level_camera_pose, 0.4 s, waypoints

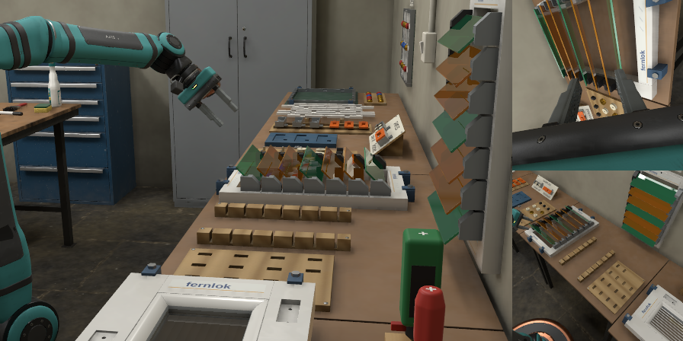R -80 289 1644, 70 71 -10, -70 71 11, 45. Base. Camera 483, 0 26 97, 100 1 0
R480572661570571490430571511045 B500500500

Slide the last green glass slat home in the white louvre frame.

hold
